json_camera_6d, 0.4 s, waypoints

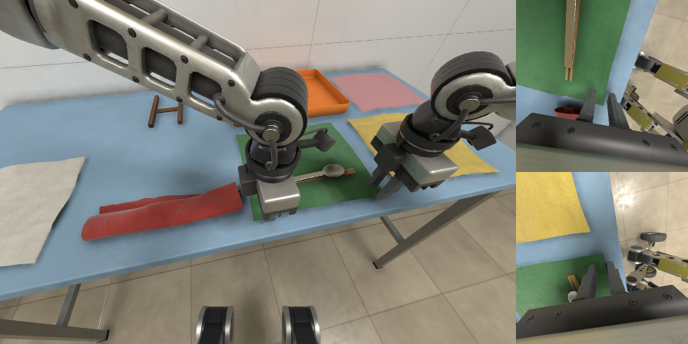R 241 31 395, -1 63 78, 22 76 -61, 20. L 18 66 363, -1 63 78, 22 76 -61, 21. Base. Head 0 49. Camera 344, 0 -66 -75
{"right": {"position": [0.241, 0.031, 0.395], "rotation": [0.976, -0.162, 0.142, 0.215, 0.763, -0.610], "gripper": 0.020}, "left": {"position": [0.018, 0.066, 0.363], "rotation": [0.977, -0.164, 0.140, 0.215, 0.760, -0.613], "gripper": 0.021}, "base": [0.000, 0.000, 0.000], "head": [0.000, 0.849]}

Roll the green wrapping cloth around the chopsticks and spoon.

{"right": {"position": [0.241, 0.042, 0.406], "rotation": [0.977, -0.162, 0.142, 0.215, 0.763, -0.610], "gripper": 0.020}, "left": {"position": [0.017, 0.077, 0.376], "rotation": [0.977, -0.164, 0.140, 0.215, 0.760, -0.613], "gripper": 0.021}, "base": [0.000, 0.000, 0.000], "head": [-0.001, 0.850]}
